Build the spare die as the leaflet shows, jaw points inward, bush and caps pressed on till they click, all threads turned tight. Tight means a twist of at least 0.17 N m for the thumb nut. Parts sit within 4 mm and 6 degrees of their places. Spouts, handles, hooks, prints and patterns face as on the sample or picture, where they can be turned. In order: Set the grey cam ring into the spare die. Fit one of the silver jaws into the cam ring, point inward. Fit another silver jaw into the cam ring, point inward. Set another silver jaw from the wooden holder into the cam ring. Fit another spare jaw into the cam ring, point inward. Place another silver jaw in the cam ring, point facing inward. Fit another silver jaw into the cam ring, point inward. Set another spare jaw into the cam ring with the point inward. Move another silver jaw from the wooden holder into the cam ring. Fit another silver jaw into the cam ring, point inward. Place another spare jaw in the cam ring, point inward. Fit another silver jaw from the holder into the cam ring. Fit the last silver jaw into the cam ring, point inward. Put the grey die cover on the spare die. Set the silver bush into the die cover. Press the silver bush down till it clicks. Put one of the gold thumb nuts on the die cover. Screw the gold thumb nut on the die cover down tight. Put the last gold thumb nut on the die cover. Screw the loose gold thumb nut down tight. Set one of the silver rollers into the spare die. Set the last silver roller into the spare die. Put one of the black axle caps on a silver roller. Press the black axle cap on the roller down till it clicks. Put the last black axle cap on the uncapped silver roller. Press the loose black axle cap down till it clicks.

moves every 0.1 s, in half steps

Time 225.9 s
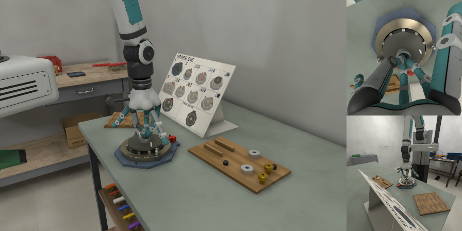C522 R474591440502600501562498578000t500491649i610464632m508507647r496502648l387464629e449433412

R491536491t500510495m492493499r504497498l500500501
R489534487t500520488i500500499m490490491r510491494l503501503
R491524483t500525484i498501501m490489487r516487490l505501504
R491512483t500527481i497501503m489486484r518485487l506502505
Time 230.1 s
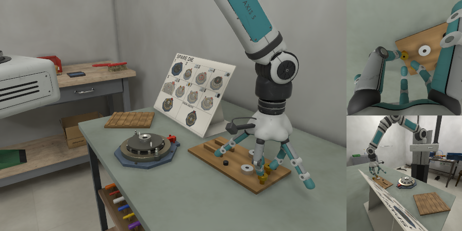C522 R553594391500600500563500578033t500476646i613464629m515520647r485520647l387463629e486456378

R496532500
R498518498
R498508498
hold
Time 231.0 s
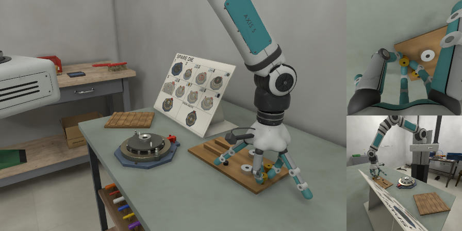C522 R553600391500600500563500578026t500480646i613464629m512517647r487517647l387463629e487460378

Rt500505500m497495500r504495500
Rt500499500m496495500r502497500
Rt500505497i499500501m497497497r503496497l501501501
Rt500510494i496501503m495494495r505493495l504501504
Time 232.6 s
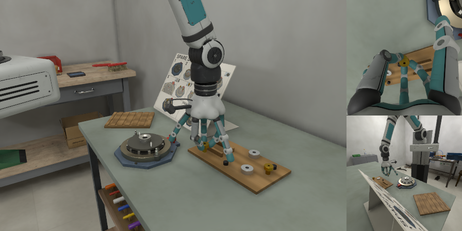C522 R516589416501600500563500578019t500484646i594469643m511514646r490514646l403468642e470439392

R415488553
R415488553
R415490553
R415490553
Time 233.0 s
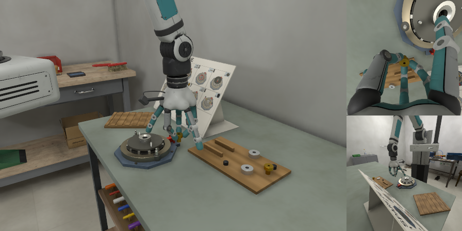C522 R497587428501600499563500578019t500484646i594469643m511514646r490514646l403468642e461434400

R415488553
R417488553
R417490551
R417492551
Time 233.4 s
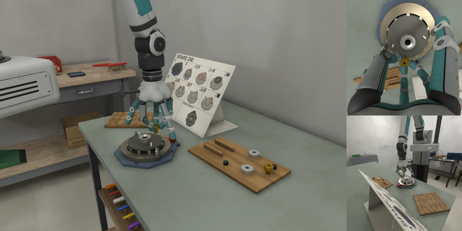C522 R479585440501600499563500578019t500484646i594469643m511514646r490514646l404468642e450430407

R420496549
R436504541
R456512526
R479510512
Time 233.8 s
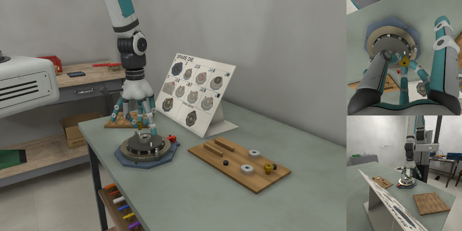C522 R467586449500600499563500578019t500484646i594469643m511514646r490514646l404468642e443431414

hold
R500498498
R500498496
hold
hold
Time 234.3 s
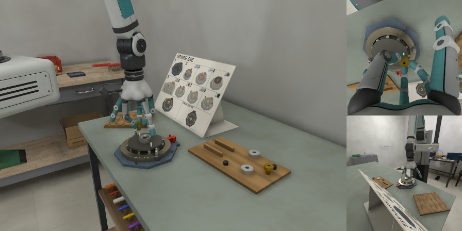C522 R467586449500600500563500578019t500484646i594469643m511514646r490514646l404468642e443431414

R502498496
R504498496
hold
hold
hold
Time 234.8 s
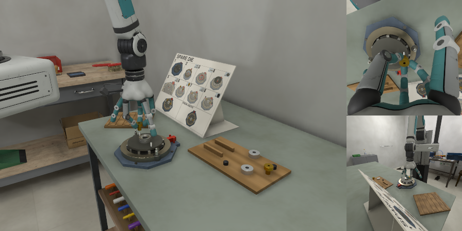C522 R467586449500600500563500578019t500484646i594469643m511514646r490514646l404468642e443431414

R500504496500500498500
R498510496498500496500
R498514498t500512493i499501500m493492495r506490494
R500512498
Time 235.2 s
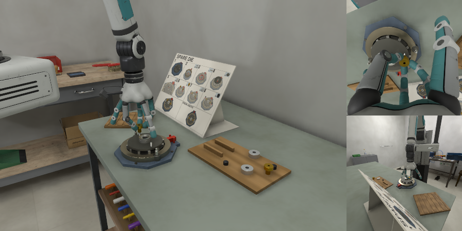C522 R467589449502600499563500578019t500484646i594469643m511514646r489514646l404468642e443432416

R500510496
R500510498500504500500i497501501r507491494
R500506498500522500500
R500500498500544500500
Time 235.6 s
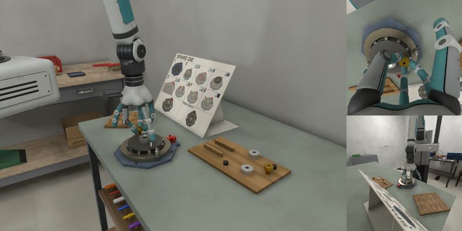C522 R467591449502600499568500573018t500484646i591471644m511514646r489514646l404468642e444434417

R500500498500564500500
R500500498500580500500
R500500498502586500500
R500500498502584500500
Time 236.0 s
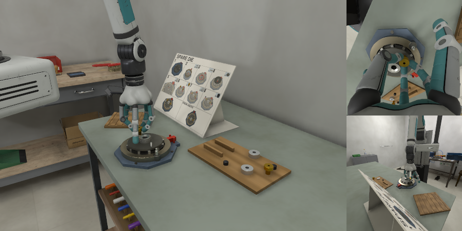C522 R467591449501600498596500526018t500484646i590471644m511514646r489514646l404468642e444434417

R500500496500572500500
R500500496500556500500
R500500498500532500500
hold
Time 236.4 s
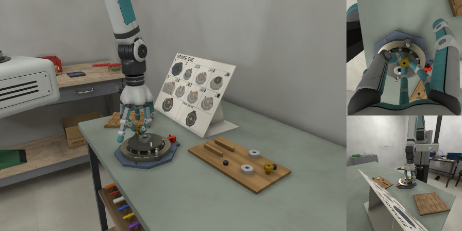C522 R467591449500600498599500485018t500484646i590471644m511514646r489514646l404468642e444434417

hold
Rt500509495i499500501m495494496r505493496
Rt500503499i499500500m498498499r502498499
Rt500499500i500500499m500501500r500501500
Ri501500500
Rt500499500i501500500m501501500r500501500
Rr499501500
Rt500497500m502502500r498502500
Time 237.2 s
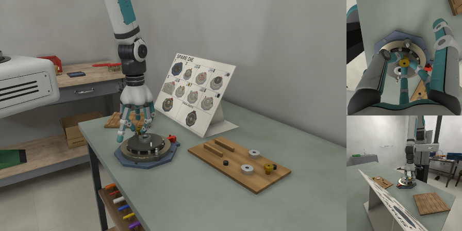C522 R467591449500600498599500485023t500482646i591471644m512516647r488516647l404468642e444434417

Rt500492500i507498496m504506500r496506500l495498496
Rt500491500i513496492l491497493
Rt500494500i516495490l487496490
Ri515495489l489497491
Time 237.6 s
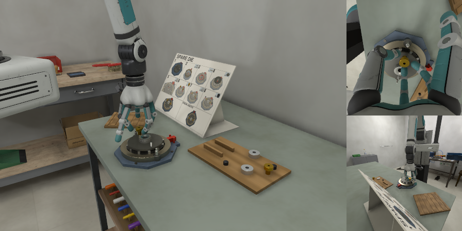C522 R467591449500600498599500485037t500473646i604467637m516521647r485521647l394465635e444434417

Rl492498493
R502498496i507498494l495499496
R508496497
R514492499502498500500l498499499
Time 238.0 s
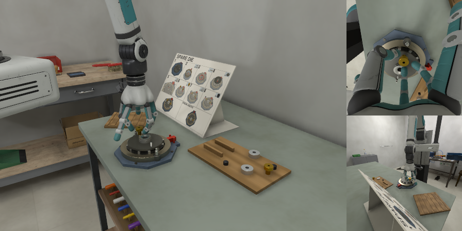C522 R468590449500600498599500485038t500473646i612464630m516522647r484522647l387464629e445434417

R525494516502478500500i501499499
R533498533502456500500
R540500527502446500500t500501500
R544498508502444500500
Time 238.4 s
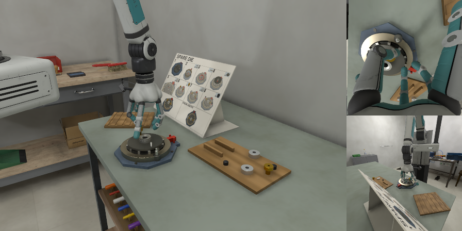C522 R475590454500600499599500517039t500471647i613463629m516522647r484522647l389464631e447436417

R530498480502444500500t500503500
R507498462500444500500
R479500466500444500500
R458500480500446500500
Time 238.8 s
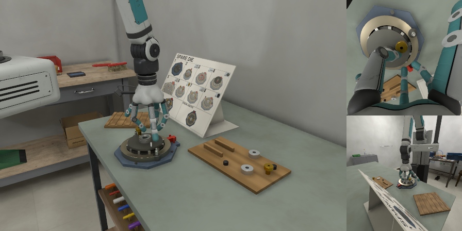C522 R475590449500600500583500555035t500477646i613463629m516522647r484522647l389464631e449435415

R450500504500446500500t500496501
R452500524500444500500t500495501
R466498545500444500500
R484500551500446500500
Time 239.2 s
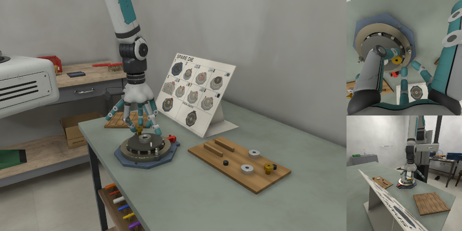C522 R467590453500600499557501582040t500470648i613463629m516522647r484522647l389464631e444435418

R510498543502454500500t500502499
R532498525502462500500t500503499
R539498495500478500500t500504499
R539498467500492500500
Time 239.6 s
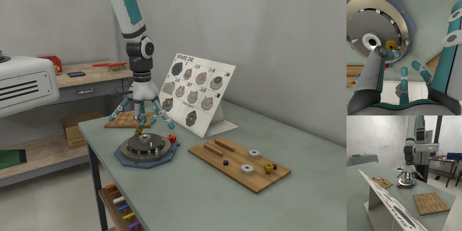C522 R472590459500600499532501595036t500475646i613463629m516522647r484522647l389464631e445437420

R516498453
R490498453t500497501
R468498469
R459500488
